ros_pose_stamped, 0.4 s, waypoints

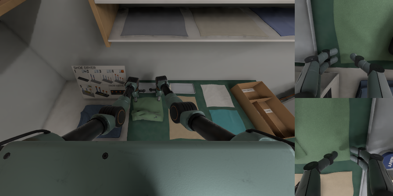R 572 -97 31, 0 0 -100, 100 0 0, 30, tips 0 -24 145, 12 23 147, -12 23 147. L 562 99 31, 0 0 -100, -100 0 0, 30, tips 0 24 145, 12 -23 147, -12 -23 146. Base. Head 0 60. Camera 122 0 813, 49 0 -87, 0 -100 0
right_pose: {position: {x: 0.5723, y: -0.0971, z: 0.0308}, orientation: {x: -0.707, y: -0.707, z: -0.001, w: 0.001}}
right_gripper: {position: 0.0300}
right_thumb: {thumb_x: 0.0000, thumb_y: -0.0240, thumb_z: 0.1454}
right_index: {index_x: 0.0115, index_y: 0.0233, index_z: 0.1467}
right_middle: {middle_x: -0.0115, middle_y: 0.0228, middle_z: 0.1465}
left_pose: {position: {x: 0.5622, y: 0.0988, z: 0.0307}, orientation: {x: 0.707, y: -0.707, z: -0.001, w: 0.001}}
left_gripper: {position: 0.0301}
left_thumb: {thumb_x: 0.0000, thumb_y: 0.0241, thumb_z: 0.1451}
left_index: {index_x: 0.0115, index_y: -0.0234, index_z: 0.1469}
left_middle: {middle_x: -0.0115, middle_y: -0.0229, middle_z: 0.1463}
base: {forward: 0.0000, left: 0.0000, turn_left: 0.000}
head: {pan: 0.000, tilt: 1.052}

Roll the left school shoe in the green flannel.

right_pose: {position: {x: 0.5733, y: -0.0963, z: 0.0170}, orientation: {x: -0.707, y: -0.707, z: -0.002, w: 0.000}}
right_thumb: {thumb_x: 0.0000, thumb_y: -0.0241, thumb_z: 0.1457}
right_index: {index_x: 0.0115, index_y: 0.0239, index_z: 0.1461}
right_middle: {middle_x: -0.0115, middle_y: 0.0227, middle_z: 0.1465}
left_pose: {position: {x: 0.5593, y: 0.0965, z: 0.0160}, orientation: {x: 0.707, y: -0.707, z: -0.001, w: 0.001}}
left_gripper: {position: 0.0302}
left_thumb: {thumb_x: 0.0000, thumb_y: 0.0250, thumb_z: 0.1452}
left_index: {index_x: 0.0115, index_y: -0.0226, index_z: 0.1461}
left_middle: {middle_x: -0.0115, middle_y: -0.0227, middle_z: 0.1463}
base: {forward: 0.0001, left: 0.0000, turn_left: 0.000}
head: {pan: -0.002, tilt: 1.052}
